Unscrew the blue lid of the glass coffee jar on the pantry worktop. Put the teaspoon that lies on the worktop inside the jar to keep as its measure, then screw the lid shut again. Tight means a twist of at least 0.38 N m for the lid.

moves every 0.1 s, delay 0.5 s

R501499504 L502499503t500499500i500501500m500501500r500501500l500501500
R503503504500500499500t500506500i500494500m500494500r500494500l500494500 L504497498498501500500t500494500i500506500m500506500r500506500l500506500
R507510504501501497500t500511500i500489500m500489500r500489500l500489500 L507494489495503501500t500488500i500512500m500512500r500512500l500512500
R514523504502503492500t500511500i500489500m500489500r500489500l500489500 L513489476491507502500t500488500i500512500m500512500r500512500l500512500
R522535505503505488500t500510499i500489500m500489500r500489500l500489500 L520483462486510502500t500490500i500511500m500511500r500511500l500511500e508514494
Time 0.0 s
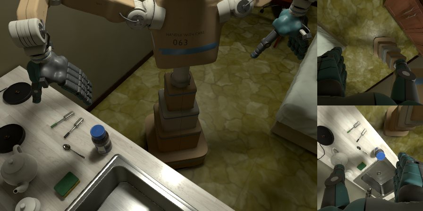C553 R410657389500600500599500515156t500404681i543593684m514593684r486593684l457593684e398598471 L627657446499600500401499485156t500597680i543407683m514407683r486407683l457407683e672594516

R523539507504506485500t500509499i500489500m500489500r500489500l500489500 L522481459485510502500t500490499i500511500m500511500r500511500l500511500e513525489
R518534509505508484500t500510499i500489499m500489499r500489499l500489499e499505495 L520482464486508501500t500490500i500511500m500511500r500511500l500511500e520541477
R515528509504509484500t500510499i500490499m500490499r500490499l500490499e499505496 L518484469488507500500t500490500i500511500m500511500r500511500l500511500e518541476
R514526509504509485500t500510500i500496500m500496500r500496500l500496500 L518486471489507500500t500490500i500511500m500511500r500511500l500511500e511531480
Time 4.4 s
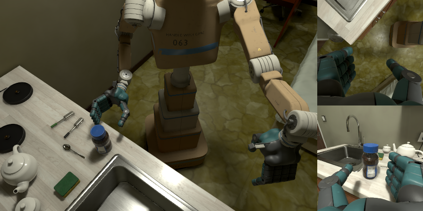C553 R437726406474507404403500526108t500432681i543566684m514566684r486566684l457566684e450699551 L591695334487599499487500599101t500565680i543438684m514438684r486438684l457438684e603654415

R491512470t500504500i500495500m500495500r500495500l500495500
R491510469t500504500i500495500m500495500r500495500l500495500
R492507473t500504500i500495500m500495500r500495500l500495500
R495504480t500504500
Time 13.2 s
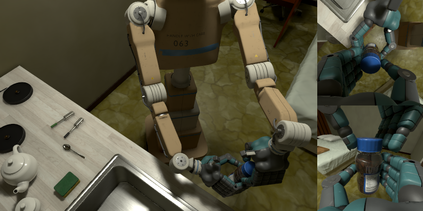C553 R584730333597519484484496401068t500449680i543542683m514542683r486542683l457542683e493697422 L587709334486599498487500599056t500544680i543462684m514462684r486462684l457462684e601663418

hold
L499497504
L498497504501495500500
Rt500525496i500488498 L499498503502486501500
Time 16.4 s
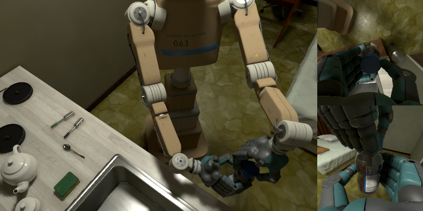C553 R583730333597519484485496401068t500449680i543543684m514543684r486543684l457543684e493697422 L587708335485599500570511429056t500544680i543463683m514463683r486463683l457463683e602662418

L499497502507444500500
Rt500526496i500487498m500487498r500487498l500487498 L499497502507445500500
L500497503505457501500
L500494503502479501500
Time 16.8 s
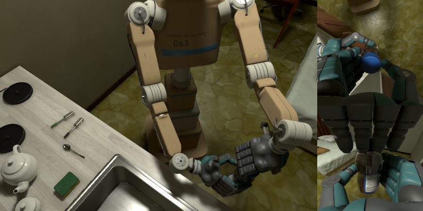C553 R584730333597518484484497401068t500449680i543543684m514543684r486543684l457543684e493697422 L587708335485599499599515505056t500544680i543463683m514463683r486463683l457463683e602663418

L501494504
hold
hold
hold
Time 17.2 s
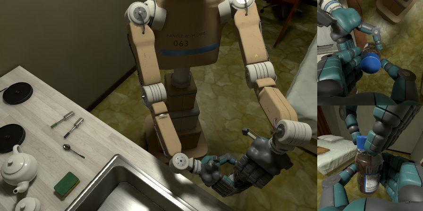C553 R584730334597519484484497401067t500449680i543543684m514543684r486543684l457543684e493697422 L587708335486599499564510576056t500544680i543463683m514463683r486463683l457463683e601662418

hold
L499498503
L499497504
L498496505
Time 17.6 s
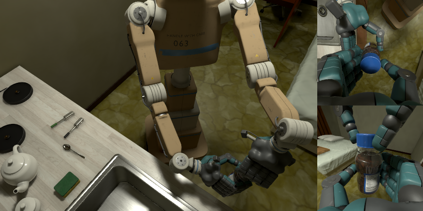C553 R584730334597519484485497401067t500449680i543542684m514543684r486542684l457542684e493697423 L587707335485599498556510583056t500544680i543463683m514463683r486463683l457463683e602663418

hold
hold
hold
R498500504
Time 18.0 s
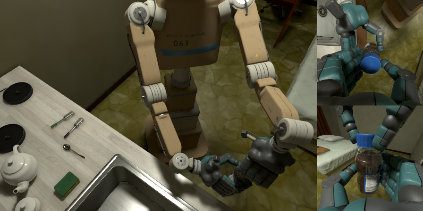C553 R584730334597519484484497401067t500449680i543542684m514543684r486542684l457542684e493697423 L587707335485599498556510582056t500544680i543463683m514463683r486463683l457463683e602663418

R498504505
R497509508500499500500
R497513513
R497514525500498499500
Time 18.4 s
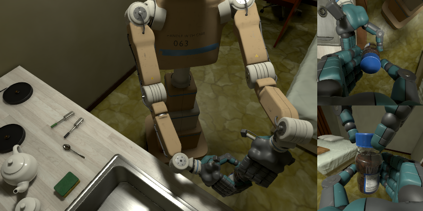C553 R584730334597519484485496401067t500449680i543542684m514543684r486542684l457542684e493697423 L587706335485599498556510582056t500544680i543463683m514463683r486463683l457463683e602663418

R497513537500497498500
R493508545
R488504547500499498500
R478501544500502498500
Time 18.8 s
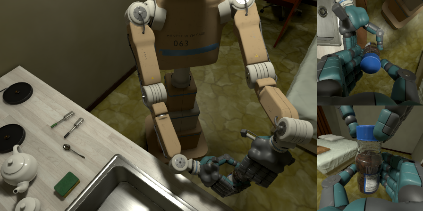C553 R583734335597519485485496401067t500449680i543542684m514543684r486542684l457542684e493696422 L587706335485599498556510582056t500544680i543463683m514463683r486463683l457463683e602663418

R470497538499504498500 L499498503
R459494532499507498500
R451491526498510498500
R444489521497512498500
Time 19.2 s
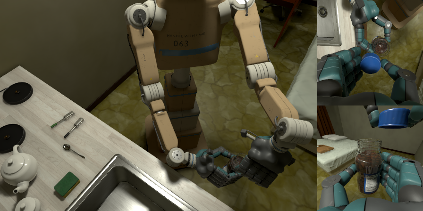C553 R581740349598518487488496401067t500449680i543542684m514543684r486542684l457542684e491707434 L587706335485599498556510582056t500544680i543463683m514463683r486463683l457463683e602663418

R442486516497514497500
R441484511497515496500
R441484508496516496500
R440483505496517496500
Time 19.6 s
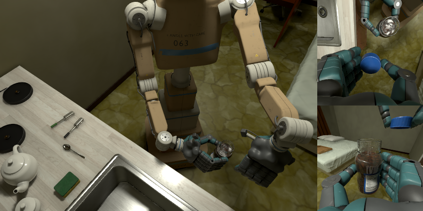C553 R566740364596516478478495402067t500449680i543542684m514543684r486542684l457542684e484721458 L587706335485599499556510582056t500544680i543463683m514463683r486463683l457463683e602663418

R440484504496518496500
R441485503496520497500
R441487503497522498500
R441488504497524498500
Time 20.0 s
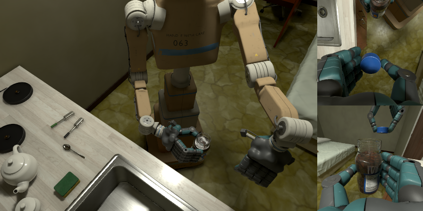C553 R538734371588510454455492411067t500449680i543542684m514543684r486542684l457542684e467726485 L587706335485599498556510582056t500544680i543463683m514463683r486463683l457463683e602662418

R441491506498526498500
R441493509498527499500
R441493511499527500500
R441495512500527500500
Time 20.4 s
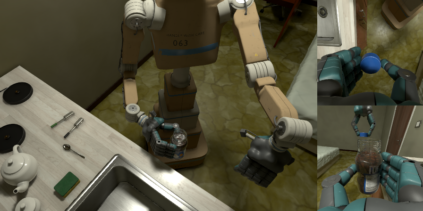C553 R515729372575505434435490425067t500449680i543542684m514542684r486542684l457542684e456724498 L587706335485599498556510582056t500544680i543463683m514463683r486463683l457463683e602662418

R440496513500527499500
R440497512500526499500
R440498511500524498500
R439500509500523497500
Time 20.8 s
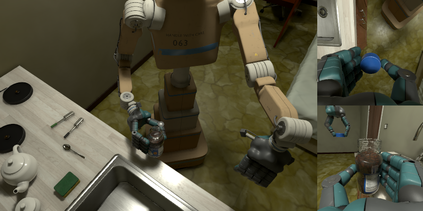C553 R489725376546502411412490454067t500449680i543542684m514542684r486542684l457542684e449719516 L587706335485599498556510582056t500544680i543463683m514463683r486463683l457463683e602662418

R440501508501522497500
R444504507501519497500
R450507506500517498500
R464512505499513499500
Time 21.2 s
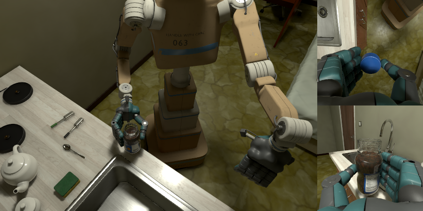C553 R463724381512503401401493488067t500449680i543542684m514542684r486542684l457542684e447713529 L587706336485599498556510582056t500544680i543463683m514463683r486463683l457463683e602662417

R480515503499508499500
R492514502
R498511501
R500507501
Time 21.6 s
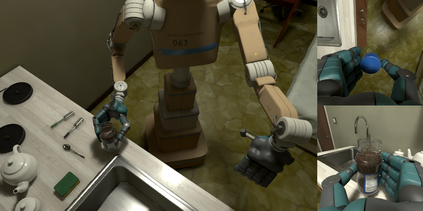C553 R438726384484505401401498516067t500449680i543542684m514542684r486542684l457542684e439708532 L586706335485599498556510582056t500544680i543463683m514463683r486463683l457463683e602662417

R499503502501501500500
R499500502
R500499502
L501498502
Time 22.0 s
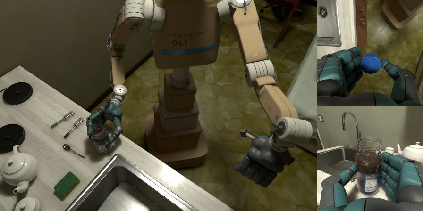C553 R430732385475504403403500525067t500449680i543542684m514542684r486542684l457542684e438708531 L587706335485599498556510582056t500544680i543463683m514463683r486463683l457463683e602662417

hold
hold
hold
hold
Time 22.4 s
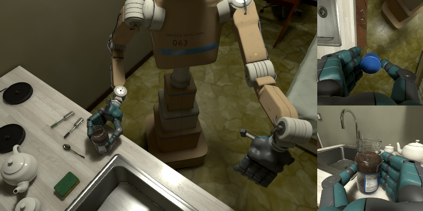C553 R430734385475505403403500525067t500449680i543542684m514542684r486542684l457542684e439709530 L587706335485599498556510582056t500544680i543463683m514463683r486463683l457463683e602662417

R502498501
R502499499
R502499499
hold
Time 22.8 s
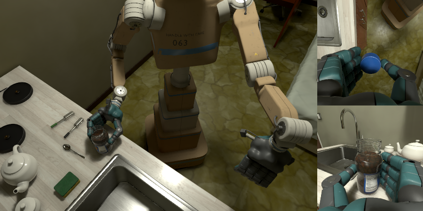C553 R430734385475505403403500526067t500449680i543542684m514542684r486542684l457542684e440709530 L587706335485599498556510582056t500544680i543463683m514463683r486463683l457463683e602662417

hold
Rt500521496i500490498m500490498r500490498l500490498
Rt500508499i500496499m500496499r500496499l500496499
Rt500499500i500501500m500501500r500501500l500501500
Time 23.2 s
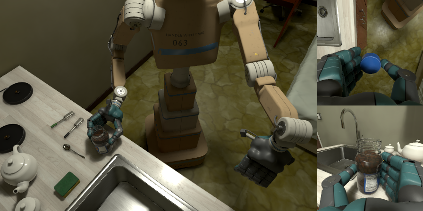C553 R430735384474505403403500526067t500449680i543542684m514542684r486542684l457542684e440709530 L587706335485599498556510582056t500544680i543463683m514463683r486463683l457463683e602662417

Rt500499500
Rt500499500i500502500m500502500r500502500l500502500
Rt500499500i500503500m500503500r500502500l500502500
Rt500496500i500506500m500507500r500506500l500506500
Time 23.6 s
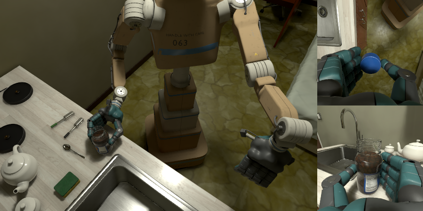C553 R430735384474505403403500526068t500448680i543542684m514543684r486542684l457542684e440710530 L587706335485599498556510582056t500544680i543463683m514463683r486463683l457463683e602662417

Rt500489500i500513500m500515500r500513500l500513500
Rt500487500i500512500m500513500r500512500l500512500
Rt500492501m500509500
Rt500499501
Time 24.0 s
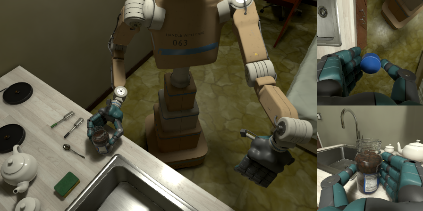C553 R430735384475505403403500525072t500446680i543544684m514544684r486544684l457544684e440709530 L587706335485599498556510582056t500544680i543463683m514463683r486463683l457463683e602662417

Rt500502500m500501500
Rt500503500
hold
hold
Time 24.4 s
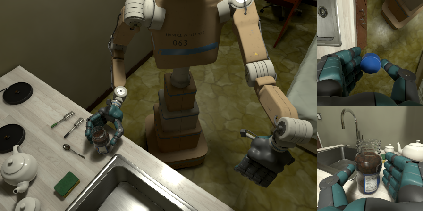C553 R430734384475505403403500526093t500437680i543556684m514556684r486556684l457556684e440709530 L587706335485599498556510582056t500544680i543463683m514463683r486463683l457463683e602662417

hold
R501499502
R502499505
R503498510
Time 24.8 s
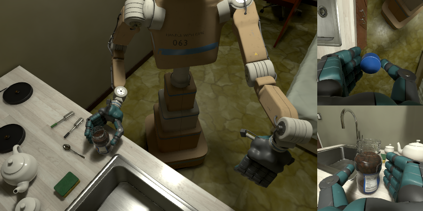C553 R430734384475505403403500526094t500437680i543558684m514558684r486558684l457558684e440709530 L587706335485599498556510582056t500544680i543463683m514463683r486463683l457463683e602662417

R505495518
R507492526
R509488532
R510485535
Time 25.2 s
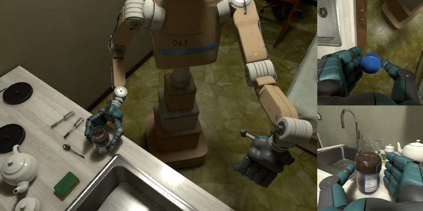C553 R430735385474505403403500526094t500438680i543558684m514558684r486558684l457558684e440709530 L587706335485599498556510582056t500544680i543463683m514463683r486463683l457463683e602662417

R508487529
R505490520
R503494510 L500499501
hold
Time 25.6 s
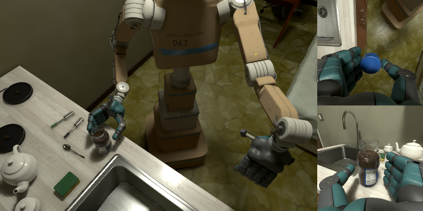C553 R433732395474505404403500526094t500438680i543558684m514558684r486558684l457558684e445706540 L587706335485599498556510582056t500544680i543463683m514463683r486463683l457463683e602662417

hold
hold
R500499503501497505500t500502500i500498500m500498500r500498500l500498500
R499501506503493512500t500508500i500492500m500492500r500492500l500492500
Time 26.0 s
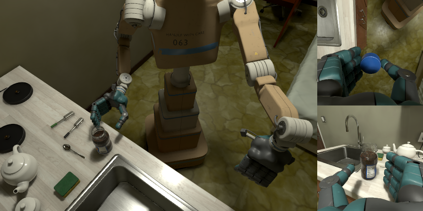C553 R435728404474505404403500526094t500438680i543558684m514558684r486558684l457558684e449701548 L587706336485599498556510582056t500544680i543463683m514463683r486463683l457463683e602661417

R499504508505487520500t500512500i500488500m500488500r500488500l500488500
R500505510506481526500t500512500i500488500m500488500r500488500l500488500
R504507511508476529500t500512500i500488500m500488500r500488500l500488500
R509510511510473530500t500512500i500488500m500488500r500488500l500488500
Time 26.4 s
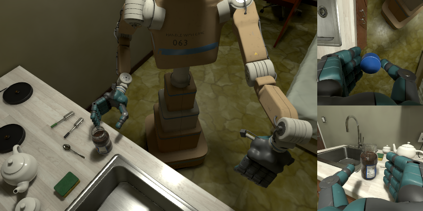C553 R435728404475505403403499525093t500438680i543558684m514558684r486558684l457558684e449701548 L587706335485599498556510582056t500544680i543463683m514463683r486463683l457463683e602661417

R513512510511472528500t500512500i500488500m500488500r500488500l500488500
R515512509513472525500t500512500i500495500m500495500r500495500l500495500
R513510508513476520500t500505500i500495500m500495500r500495500l500495500
R510506506511481516500t500505500
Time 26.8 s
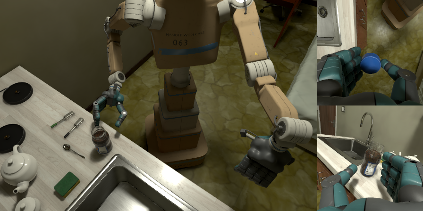C553 R436730407495508400406466502072t500448680i543546684m514546684r486546684l457546684e435692549 L587706335485599498556510582056t500544680i543463683m514463683r486463683l457463683e602661417

R510505505511484514500i500498500m500498500r500498500l500498500
R509504504513484516500t500501500i500499500m500499500r500499500l500499500
R507503504516483519500t500502500i500498500m500498500r500498500l500498500
R504501504518485521500t500507498i500496499m500496499r500496499l500496499
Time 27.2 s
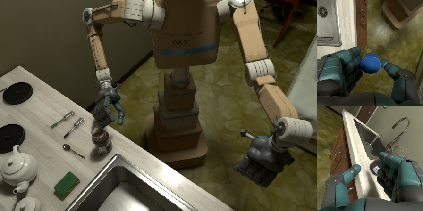C553 R442737410528530409434437459049t500459680i543535684m514535684r486535684l457535684e411674542 L587706335485599498556510582056t500544680i543463683m514463683r486463683l457463683e602661417

R499498503519489523500t500501500i500499500m500499500r500499500l500499500
R489496504520493524500t500502500i500501500m500501500r500501500l500501500
R479494507521497525500
R469491510520502525500
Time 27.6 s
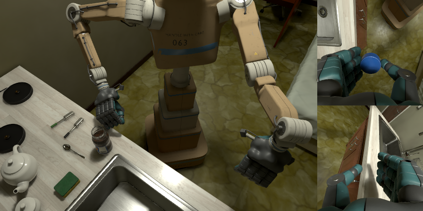C553 R446741412539553425463434434045t500462681i543533684m514533684r486533684l457533684e397660528 L587706335485599498556510582056t500544680i543463683m514463683r486463683l457463683e602661417

R460488512520505524500
R454486512520508522500
R448482510521511518500
R445479505521514513500
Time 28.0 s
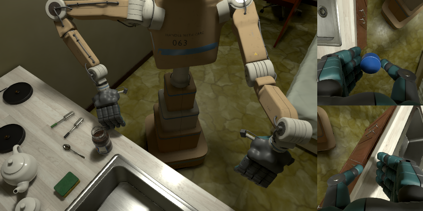C553 R443743414524583450494450414041t500464680i543531683m514531683r486531683l457531683e387639502 L587706335485599498556510582056t500544680i543463683m514463683r486463683l457463683e602662417

R448476492518517505500
R454477481513517497500
R458481468506516492500
R462489461500514489500
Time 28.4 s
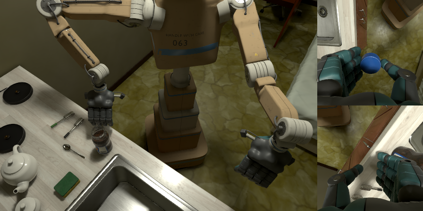C553 R426740417490597477498477403041t500465680i543532683m514532683r486532683l457532683e388625483 L587706335485599498556510582056t500544680i543463683m514463683r486463683l457463683e602662417

R463499458495512490500
R465509458494511493500
R473519461496510495500
R484525467498508496500
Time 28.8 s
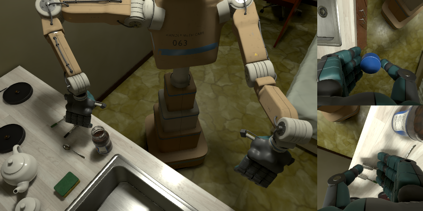C553 R403731411483599504477500403041t500465680i543532683m514532683r486532683l457532683e388624478 L587706335485599498556510582056t500544680i543463683m514463683r486463683l457463683e602662417

R495524478500505498500
R502517488500503500500
R504508496
R502502501499500501500
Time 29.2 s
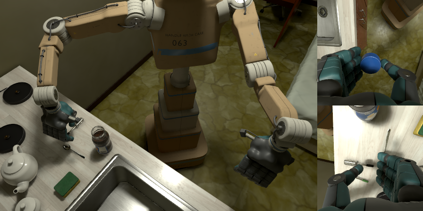C553 R387731392498600501459500409041t500465680i543532683m514532683r486532683l457532683e388648476 L586706335485599498556510582056t500544680i543463683m514463683r486463683l457463683e602662418

hold
hold
R501499501
hold
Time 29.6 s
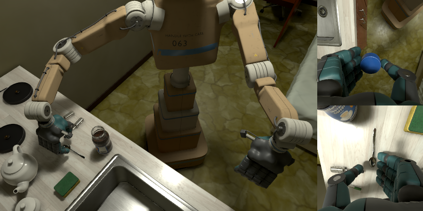C553 R384740383501600502453502412041t500465680i543532683m514532683r486532683l457532683e395668466 L587706335485599498556510582056t500544680i543463683m514463683r486463683l457463683e602662418

R502499500
R502500499
R502500498500501500500
R502501497
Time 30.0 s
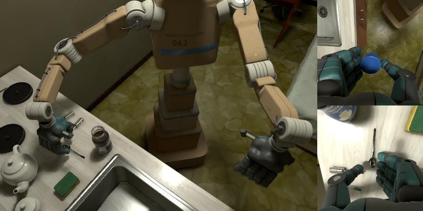C553 R384740383501600502453502412041t500465680i543532683m514532683r486532683l457532683e395669466 L587706335485599498556510582056t500544680i543463683m514463683r486463683l457463683e602662418

R502501497
R502501498
R502501499
R501502500500501500500
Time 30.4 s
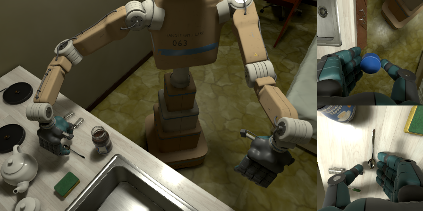C553 R384741382501600502453502412041t500465680i543532683m514532683r486532683l457532683e396670465 L587706335485599498556510582056t500544680i543463683m514463683r486463683l457463683e602662418

R500503501
R501504502
R501504502
R501503502
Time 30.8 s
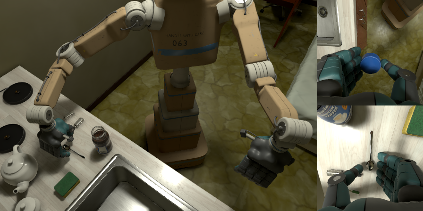C553 R385742380501600502452502412041t500465680i543532683m514532683r486532683l457532683e397672463 L587706335485599498556510582056t500544680i543463683m514463683r486463683l457463683e602662418

R501503502
R501504502
R500504502
R500503502
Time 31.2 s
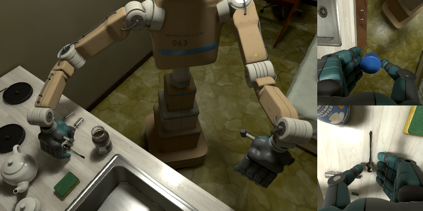C553 R385745379501600502452502413041t500465680i543532683m514532683r486532683l457532683e398674462 L587706335485599498556510582056t500544680i543463683m514463683r486463683l457463683e602662418

R501498502
hold
hold
hold
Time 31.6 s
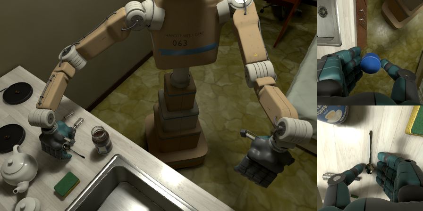C553 R385748379501600502452502413041t500465680i543532683m514532683r486532683l457532683e399675462 L587706335485599498556510582056t500544680i543463683m514463683r486463683l457463683e602662418

hold
hold
Rm500499500r500499500l500499500
Rt500505500i500495500m500495500r500495500l500495500
